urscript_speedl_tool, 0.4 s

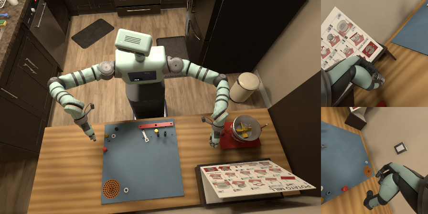R -389 920 265, -14 99 -4, 50 3 -86, 28, tips 13 12 90, 13 67 92, 5 36 62. L 295 1019 248, 0 100 0, -3 0 100, 15, tips 13 -24 105, 18 -52 105, 4 -51 105. Base. Camera 1207, -1 90 43, 100 1 0

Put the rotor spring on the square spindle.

speedl(in_tool([0.001, 0.000, 0.000, 0.00, 0.00, 0.00]), a=5) # right
rq_move(167) # right
set_thumb([0.000, 0.000, 0.000]) # right
set_index([0.000, 0.000, 0.000]) # right
set_middle([0.000, 0.000, 0.000]) # right
speedl(in_tool([-0.209, 0.077, -0.070, -0.01, -0.01, -0.03]), a=5) # left
rq_move(253) # left
set_thumb([0.003, 0.002, 0.000]) # left
set_index([0.000, 0.000, 0.000]) # left
set_middle([0.000, 0.000, 0.000]) # left
set_base([0.000, 0.000, 0.000])
